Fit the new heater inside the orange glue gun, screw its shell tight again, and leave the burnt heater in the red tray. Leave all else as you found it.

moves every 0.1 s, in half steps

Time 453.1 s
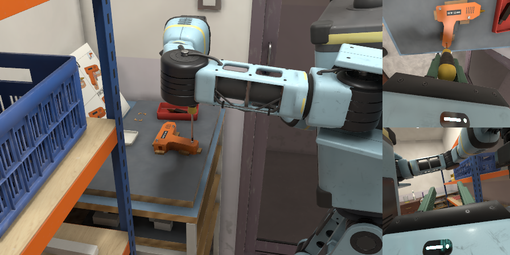C530 R540611493454458422414499551052e637663543 L502626514501600502553498585029e498575437

L498508499498596500500
L495506497498606499500
L493506498500610498500
L496506499500612498500e500500502
L496506501498614500500
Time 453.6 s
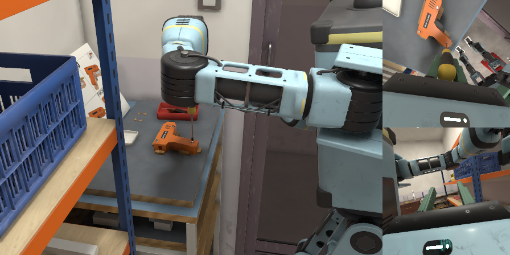C530 R540611493454458422414499551052e637663543 L501626514502600501599498510029e498576437

L496506501498612500500
L494508501498612500500
L497508503498614500500
L497506503498616500500
L497506503498618500500
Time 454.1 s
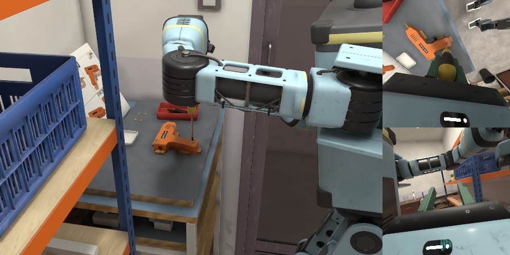C530 R541611493454458422414499551052e637663543 L500626515501600499548499412029e499576439

L497506505498618500500
L499506504498618500500
L501506504500618500500
L501506504500618500500
L503506503500618500500
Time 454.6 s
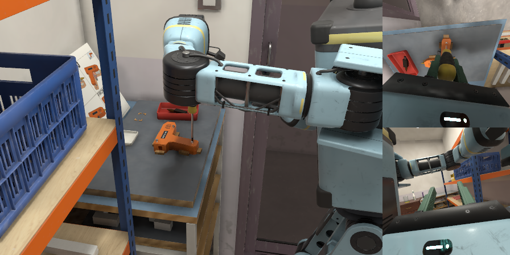C530 R540611493454458422414498551052e637663543 L501626516500600499443499418029e499577440

L504506501500618500500
L504506501500618500500
L502506501500582500500
L500506500500536500500
hold
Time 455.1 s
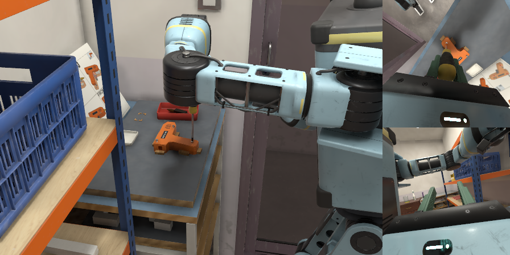C530 R541611493454458422414498551052e637663543 L502627517499600499403499475029e499577441

hold
hold
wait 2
L498498500500494500500
L498490500500480502500
L498488499500444502500
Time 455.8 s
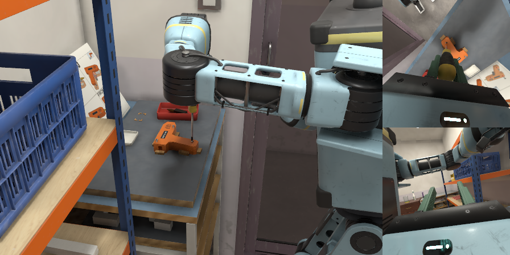C530 R540611493454458422414499551052e637663543 L501625517498600499407498463029e499577441

L496492499502408501500e500488498
L496498499502390500500
L495500497500386500500
L495502497500388500500
L497500497500386500500
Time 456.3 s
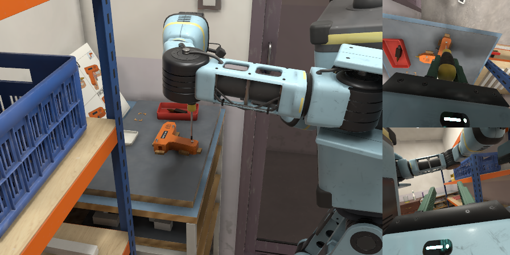C530 R540611493454458422414498551052e637663543 L500625516500600499484499401029e499575440

L499500494500386500500
L501500494500388500500
L501500496500386502500
L501500496500386502500
L501500496500388500500
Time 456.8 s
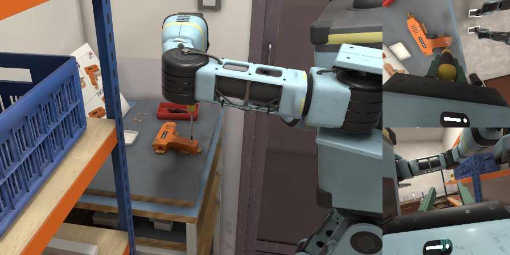C530 R540611493454458422414498551052e637663543 L500625515501600499580499439029e499575439

L503500495500388500500e498492492
L505500497500386502500
L506500499500386502500
L504500499500386500500
L504500499500386500500
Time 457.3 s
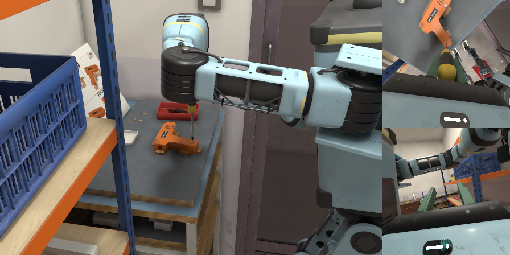C530 R540611493454458422414498551052e637663543 L501625514501600500591499542029e498574437

L504500501500388502500
L505500503500388502500
L505500503500386500500
L505500503500386500500
L503500503500386500500e503486503
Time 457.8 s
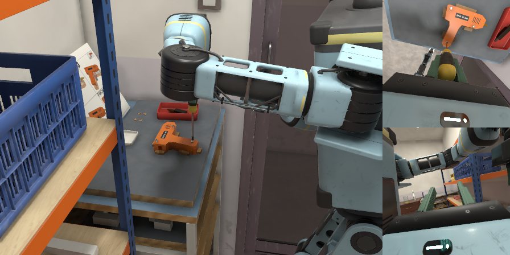C530 R540611493454458422414498551052e637663543 L503625515500600501506499600029e498573437

L501500506500394502500
L501506504500436502500
L500514500500486500500
L499510496500544498500
L499504496500590498500
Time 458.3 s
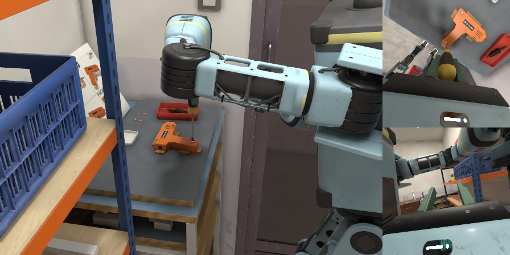C530 R540611493454458422414498551052e637663543 L502626515500600501491499600029e499572438

L499504494500612498500
L497504495500616498500
L497504497500616498500
L497504497498616499500
L495504497498616500500
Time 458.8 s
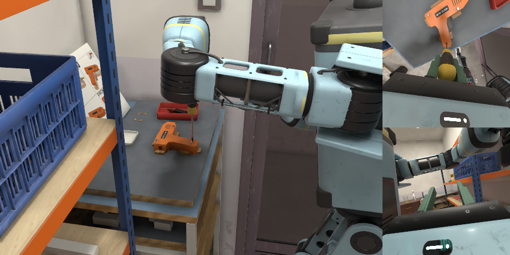C530 R540611493454458422414499551052e637663543 L502627514501600501584499554029e498574437

L496504499500616498500
L494504499498614499500
L496504501498616500500
L496504501498616500500
L496504501498616500500
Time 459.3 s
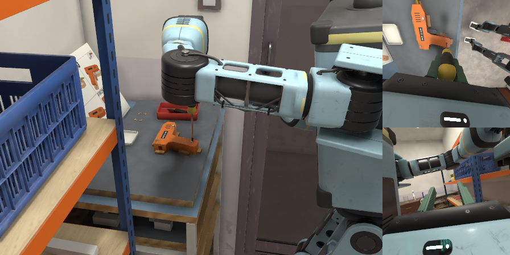C530 R540611493454458422414499551052e637663543 L501627515501600500592499460029e498576438

L497504503498616499500
L497504503498616499500
L499504504498616500500e501496506
L499502504500616500500
L501502504500616500500
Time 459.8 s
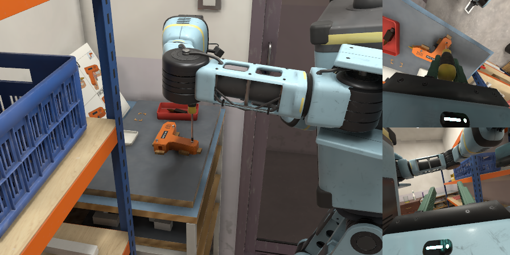C530 R540611493454458422414499551052e637663543 L500627516500600499496499400029e499576440

L501504504500616500500
L503502503498614500500
L503502503498614500500
L504502501500614500500
L504502499500608500500
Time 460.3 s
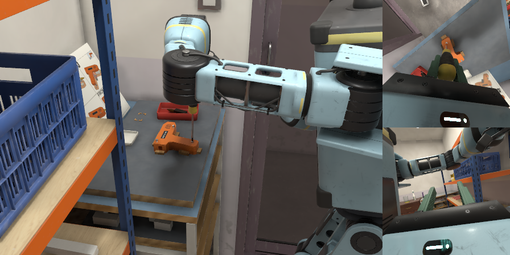C530 R540611493454458422414498551052e637663543 L501627516499600500410499457029e499577440

L502502500500568500500
hold
hold
L498502500500500500500
hold
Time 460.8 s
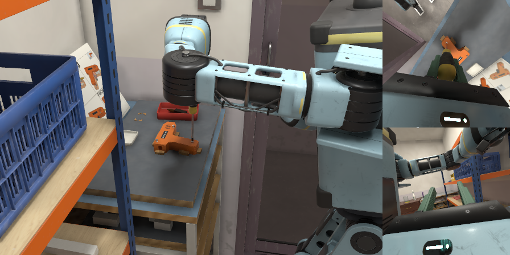C530 R540611493454458422414498551052e637663543 L501627516499600500403499476029e499577440

hold
L500496500500492502500
L498488500500480502500
L496488501500444500500
L496494501500406500500
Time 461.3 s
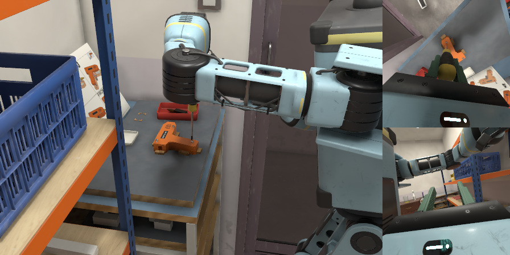C530 R540611493454458422414498551052e637663543 L501625517499600500410499456029e499576440

L496500499500390500500
L495500497500388500500e501492498
L497500495500386500500
L497500497500388502500
L499502496500386502500
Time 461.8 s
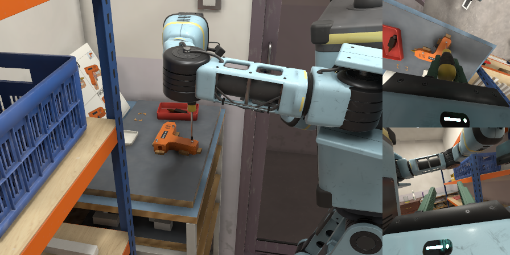C530 R540611493454458422414499551052e637662543 L500625516500600499505499400029e499575440

L499500494500386502500
L501498494500386500500
L501500496500386500500
L503500495500388502500
L503500495500386502500
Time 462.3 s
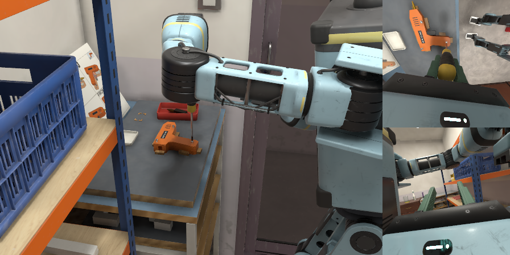C530 R540611493454458422414499551052e637662543 L500625514501600499586499448029e499574438

L503500497500386500500e498490492
L505500497500386500500
L506498499500388502500
L506498501500388502500
L504500501500386500500
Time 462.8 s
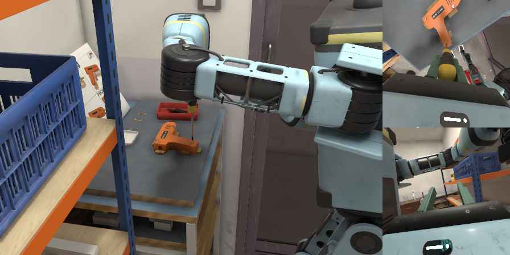C530 R540611493454458422414498551052e637663543 L502625514501600501580499560029e498572437

L505500503500386500500
L505500503500386502500
L503500503500386502500
L501500506500386500500
L501500506500394500500
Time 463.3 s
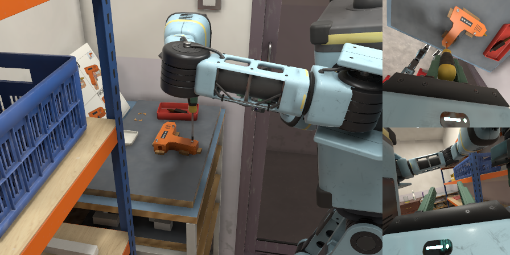C530 R540611493454458422414498551052e637663543 L502625515500600501485499599029e499571438

L500506502500434500500
L500514500500486500500
L500512498500544500500e500502498
L501504496500590500500
L499504494500612500500
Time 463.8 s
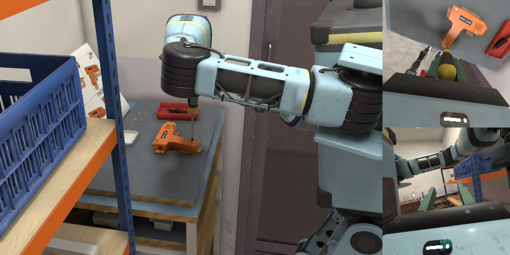C530 R540611493454458422414498551052e637663543 L503627515500600501511499599029e499571438

L497504495500616498500
L495504497500618498500
L495504497500616498500
L496504499500616498500
L496504499500618498500
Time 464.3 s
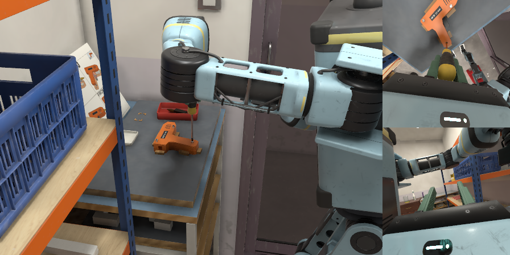C530 R540611493454458422414499551052e637663543 L501627514501600501593499535029e498574437

L496504501500618500500
L496504501500616500500
L497504503498616499500
L495502503498616499500
L497502503500618498500e501498506
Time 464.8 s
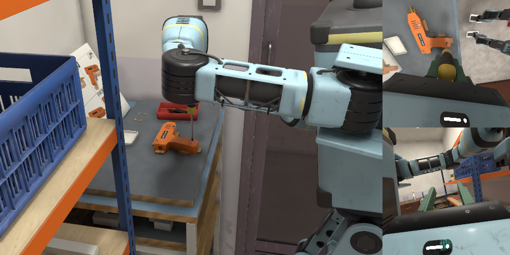C530 R540611493454458422414499551052e637663543 L500627515501600499574499433029e498575438

L499504502500618500500
L499502504500616500500
L499502506498614500500
L501502506498614500500
L501502504500614500500
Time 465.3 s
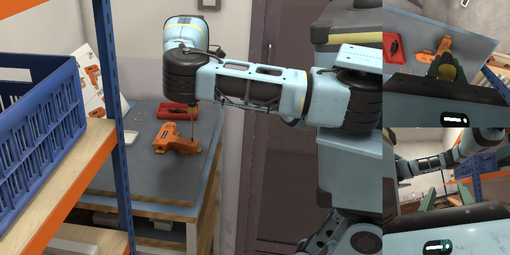C530 R540611493454458422414499551052e637663543 L500627516500600499485499401029e499575440

L503502503500616500500
L503504503500614500500
L504502501500614500500
L504502501500608500500
L502502500500566500500
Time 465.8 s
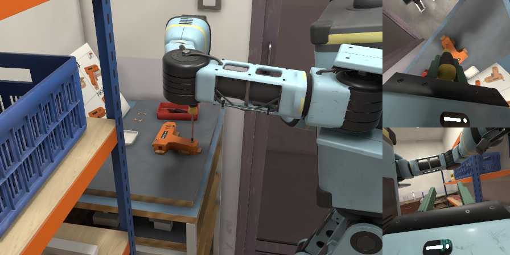C530 R540611493454458422414498551052e637663543 L502627516499600500404499471029e499576440

L500502500500524500500
hold
hold
L500494500500492500500
L498488500500480500500
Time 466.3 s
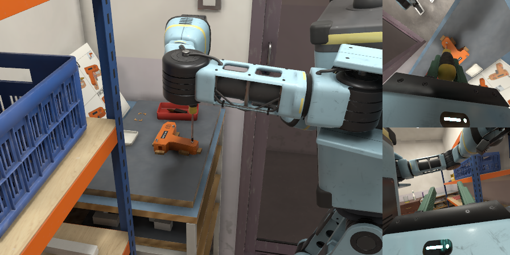C530 R540611493454458422414499551052e637663543 L501626516499600500404499472029e499576440

L496488501500444502500
L496496501500406502500
L496500499500390500500e500492500
L495500497500386500500
L497498497500386500500
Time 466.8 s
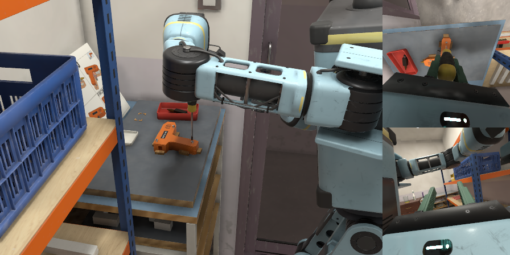C530 R540611493454458422414499551052e637663543 L500625516500600499464499407029e499574440

L497498495500388502500
L497500495500386502500
L499500494500386500500
L501500496502386500500
L503500495500386502500
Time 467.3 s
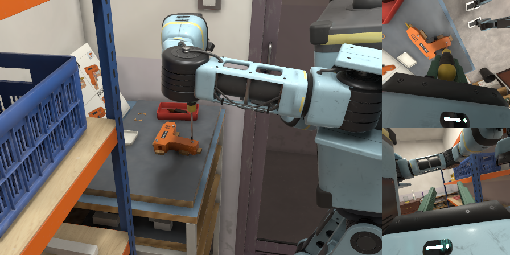C530 R540611493454458422414498551052e637663543 L500625515501600499565499424029e499574439

L503500495500386502500e501490494
L503500495500386500500
L503500497500386500500
L505502497500386500500
L506500499500386502500
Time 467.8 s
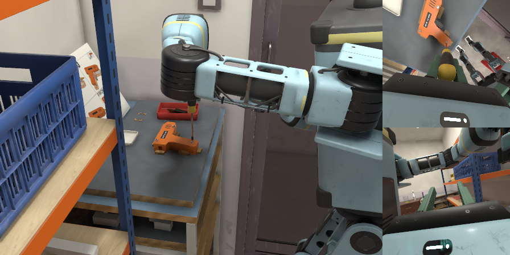C530 R540611493454458422414499551052e637663543 L501625514501600500598499521029e498573437

L506500501500386502500
L504500501500386500500
L505498503500386500500
L505498503500386500500e502486501
L503500503500388502500
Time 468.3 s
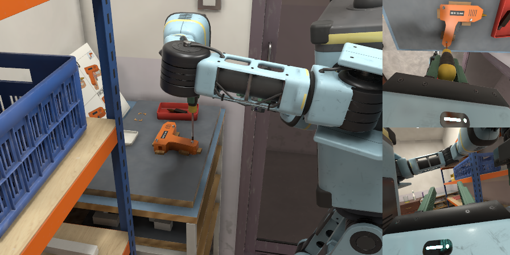C530 R540611493454458422414498551052e637662543 L502625514501600501537499593029e499571437

L501500504500388502500
L503502505500394500500
L501506504500434500500
L500512500500484500500
L499510496500544500500
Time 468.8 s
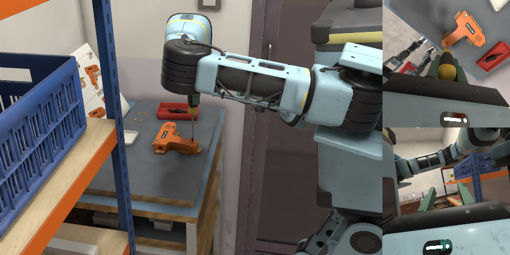C530 R540611493454458422414499551052e637662543 L503627515500600501473499596029e499570438

L499504496500592500500
L497504495500612498500
L497504495500614498500
L497504497500614500500
L495504497500616500500
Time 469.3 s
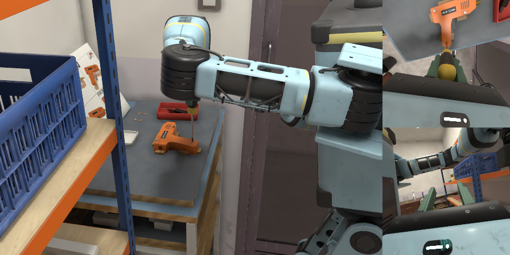C530 R540611493454458422414499551052e637662543 L502627514501600501562499579029e498572437

L496504499498616499500
L494504499498616500500e499500504
L496504501500618500500
L494502501500614498500
L495502503500616498500
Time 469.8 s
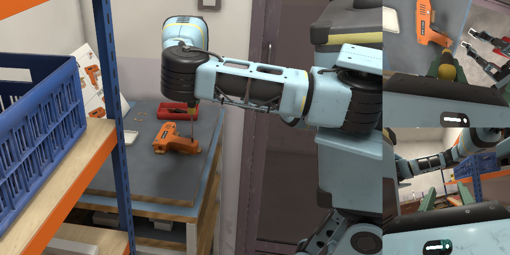C530 R540611493454458422414499551052e637663543 L501627514501600500598499481029e498573438

L497504503500616500500
L499502502500614500500
L497502505500614500500
L499502504500614500500
L499502504500614500500
